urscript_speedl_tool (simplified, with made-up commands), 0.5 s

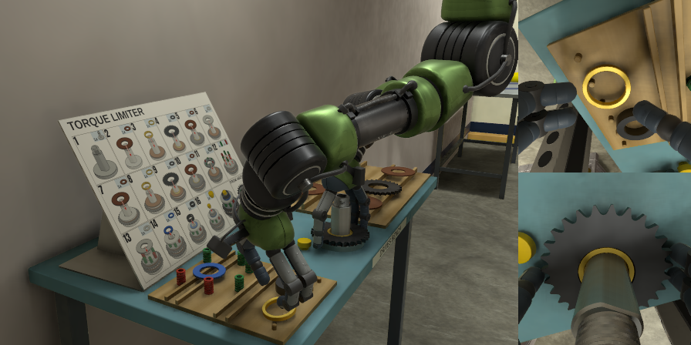R 153 369 877, 0 100 0, 72 0 70, 110, tips 0 -64 145, 12 64 147, -12 64 147. L 25 352 613, 17 98 11, -55 0 83, 44, tips 0 32 130, 12 -30 130, -12 -30 131. Base. Camera 392, 0 28 96, 100 0 0

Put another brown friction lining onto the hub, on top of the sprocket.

right: speedl(in_tool([0.005, 0.016, -0.137, 0.00, 0.00, -0.05]), a=5)
right: rq_move(22)
right: set_thumb([0.000, -0.002, 0.000])
right: set_index([0.000, 0.000, 0.000])
right: set_middle([0.000, 0.000, 0.000])
left: speedl(in_tool([0.000, 0.000, 0.000, 0.00, 0.00, 0.00]), a=5)
left: rq_move(166)
left: set_thumb([0.000, 0.000, 0.000])
left: set_index([0.000, 0.000, 0.000])
left: set_middle([0.000, 0.000, 0.000])
set_base([0.000, 0.000, 0.000])
